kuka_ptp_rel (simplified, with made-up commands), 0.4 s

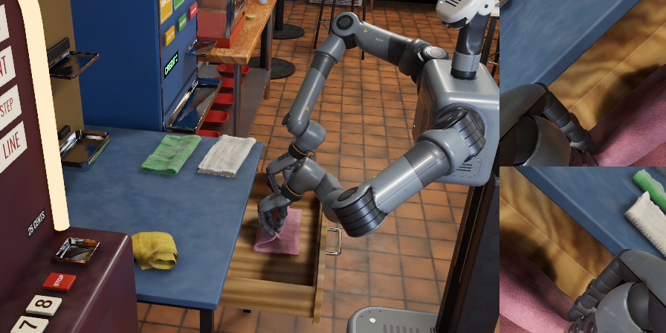R joints 94 55 -122 107 -134 39 -83, 497 -149 711, -10 0 -100, 99 5 -10, 0, tips 15 37 124, 24 52 125, 6 52 125, -13 47 121. L joints 52 48 -87 114 23 -68 89, 497 49 708, -10 3 -99, -99 9 10, 0, tips 16 -36 124, 24 -52 125, 6 -51 125, -13 -48 121. Torso joints 573. Base. Camera 403 1498 1705, 10 -87 -48, -99 -14 3

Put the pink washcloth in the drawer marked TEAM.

R: PTP_REL {A1 -1.41, A2 -0.97, A3 -0.51, A4 -0.71, A5 1.26, A6 -0.77, A7 -0.73}
L: PTP_REL {A1 -1.19, A2 -0.54, A3 -0.52, A4 -0.40, A5 0.86, A6 0.27, A7 -0.22}
